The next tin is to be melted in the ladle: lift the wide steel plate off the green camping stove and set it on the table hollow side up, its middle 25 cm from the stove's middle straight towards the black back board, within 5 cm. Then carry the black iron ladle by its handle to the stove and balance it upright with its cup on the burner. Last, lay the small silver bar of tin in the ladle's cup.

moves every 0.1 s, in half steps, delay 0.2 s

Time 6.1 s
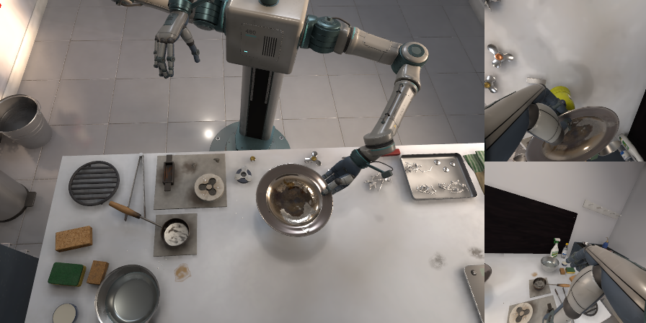C562 R466666414521586454444472422093t515490622i521603619m504605623r487605619l472601598e406671502 L574731348417513446489401494000t515455618i521443622m504442622r487442619l472443607e645690452

L500478500496500510500t506470480l501502500
L501464501491500514500
L501456501490500515500t506469479r501502500l500502500
L500452500490500518500
L500458500491500517500
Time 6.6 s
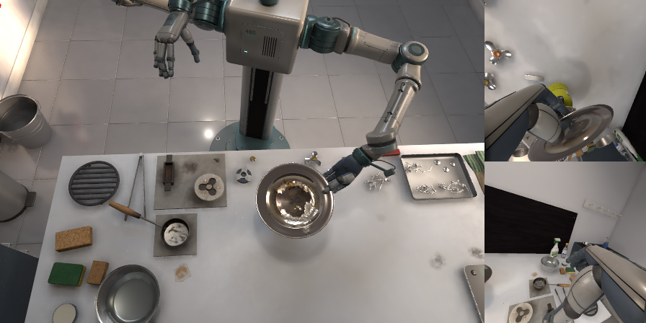C562 R466666414521586454444472422093t515490622i521603619m504605623r487605619l472601598e406671502 L574725348416505445496400498000t516457620i523445621m503442623r488444618l473445607e646691454

L499472501494500511500t506467477r500501500
L500484500496500507500
hold
L501498501
hold
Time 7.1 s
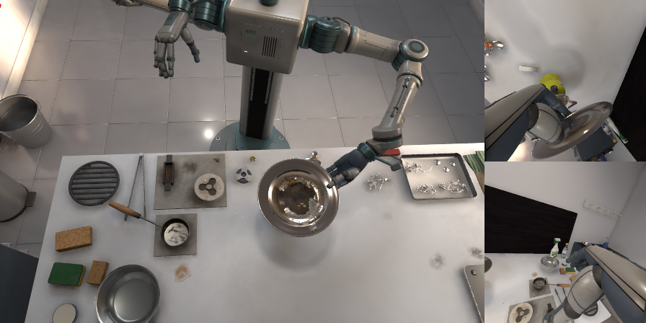C562 R466666414521586454444472422093t515490622i521603619m504605623r487605619l472601598e406671502 L574717348417493445506400504000t516457620i523445621m503443623r488444619l473446607e647691456

hold
Lt507467477m501512494
L499500499
L497500489499498501500
L498498475499494501500
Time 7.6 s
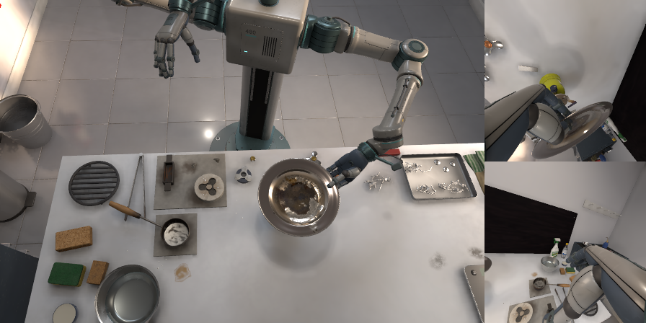C562 R466666414521586454444472422093t515490622i521603619m504605623r487605619l472601598e406671502 L574717348417493445506400504000t516457620i523445621m503443622r488444619l473446607e647691456

L498498452500488503500
L497498431500484503500
L494500414501480501500
L494500402500476500500t507466476i497519492
L494506402499474501500
